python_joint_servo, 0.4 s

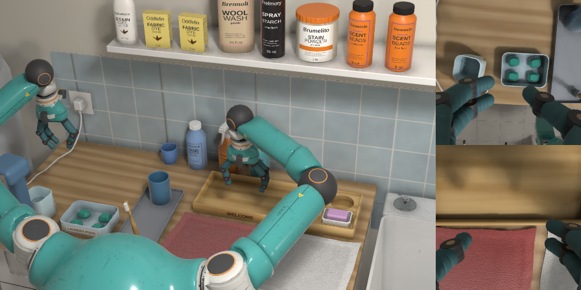R joints 117 56 -69 89 -86 96 -33, 568 -128 133, 14 0 -99, 4 -100 0, 83, tips 0 -51 146, 12 50 147, -12 50 147. L joints 122 96 -58 101 -70 114 -50, 436 363 275, 15 1 -99, 0 -100 -1, 31, tips 0 25 145, 12 -23 146, -12 -24 147. Torso joints 407. Base. Camera -925 -591 1258, 79 29 -54, 31 -95 -5
right.servo_j([2.041, 0.977, -1.198, 1.546, -1.493, 1.679, -0.573])
right.gripper.move(0.083)
right.move_thumb(0.000, -0.051, 0.146)
right.move_index(0.012, 0.050, 0.147)
right.move_middle(-0.012, 0.050, 0.147)
left.servo_j([2.124, 1.671, -1.007, 1.763, -1.214, 1.987, -0.877])
left.gripper.move(0.031)
left.move_thumb(0.000, 0.025, 0.145)
left.move_index(0.012, -0.023, 0.146)
left.move_middle(-0.012, -0.024, 0.147)
torso.move(0.407)
base.move(0.000, 0.000, 0.000)

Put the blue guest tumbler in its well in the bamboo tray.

right.servo_j([2.120, 0.738, -1.226, 1.420, -1.550, 1.647, -0.469])
right.gripper.move(0.084)
left.servo_j([2.126, 1.671, -1.006, 1.763, -1.213, 1.988, -0.877])
left.gripper.move(0.032)
left.move_thumb(0.000, 0.025, 0.146)
left.move_index(0.012, -0.024, 0.147)
left.move_middle(-0.012, -0.024, 0.146)
